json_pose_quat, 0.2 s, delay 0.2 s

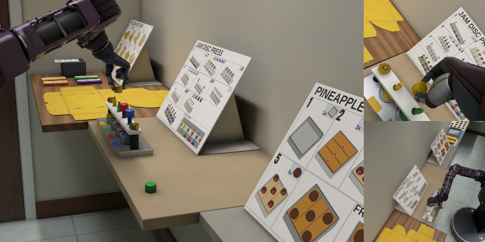R 590 5 143, -1 -1 -100, 96 -26 0, 10, tips 12 24 104, 13 56 105, 5 38 52, -8 35 47, -18 35 43. Base. Camera -423 -1148 463, 72 63 -27, 66 -75 1
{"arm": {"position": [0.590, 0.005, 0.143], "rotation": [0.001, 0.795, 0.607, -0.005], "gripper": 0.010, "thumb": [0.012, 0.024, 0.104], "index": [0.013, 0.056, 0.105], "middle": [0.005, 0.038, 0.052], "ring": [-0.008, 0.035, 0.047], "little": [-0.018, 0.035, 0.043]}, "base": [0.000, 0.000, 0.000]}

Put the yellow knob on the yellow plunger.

{"arm": {"position": [0.605, 0.032, 0.128], "rotation": [0.001, 0.794, 0.608, -0.001], "gripper": 0.000, "thumb": [0.014, 0.049, 0.094], "index": [0.017, 0.032, 0.095], "ring": [-0.008, 0.034, 0.048]}}
